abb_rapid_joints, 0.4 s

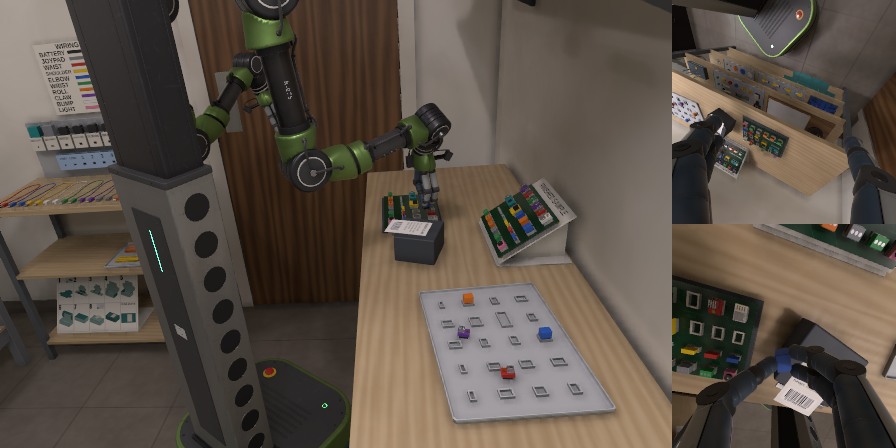R joints 27 -1 103 35 -95 102, 447 -350 126, -4 -8 -100, -55 -83 9, 11, tips 0 -15 145, 12 13 146, -12 13 146. L joints 6 -3 130 0 -101 -132, 441 190 270, 0 -48 -88, 68 64 -35, 126, tips 0 75 145, 12 -74 147, -12 -74 147. Torso joints 754. Base. Camera -616 -990 679, 66 61 -44, 64 -76 -10
T_ROB_R: MoveAbsJ [26.9,-0.8,103.0,34.7,-95.4,102.0], vmax, fine, tool0;
T_ROB_R: g_MoveTo 11.3;
T_ROB_R: Set_thumb [0.0,-15.0,144.6];
T_ROB_R: Set_index [11.5,13.4,146.0];
T_ROB_R: Set_middle [-11.5,13.4,146.2];
T_ROB_L: MoveAbsJ [5.6,-3.4,129.8,-0.3,-100.5,-131.7], vmax, fine, tool0;
T_ROB_L: g_MoveTo 126.1;
T_ROB_L: Set_thumb [0.0,75.2,145.4];
T_ROB_L: Set_index [11.5,-74.1,146.5];
T_ROB_L: Set_middle [-11.5,-74.1,146.5];
Set_torso [753.6];
Set_base [0.0,0.0,0.0];

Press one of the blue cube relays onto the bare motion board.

T_ROB_R: MoveAbsJ [15.7,0.1,93.3,28.9,-71.3,124.8], vmax, fine, tool0;
T_ROB_R: g_MoveTo 0.0;
T_ROB_R: Set_thumb [0.0,-6.4,141.4];
T_ROB_R: Set_index [11.5,6.6,143.7];
T_ROB_R: Set_middle [-11.5,5.6,143.3];
T_ROB_L: MoveAbsJ [5.7,-3.4,129.8,-0.2,-100.5,-131.7], vmax, fine, tool0;
Set_base [-0.1,0.0,0.0];
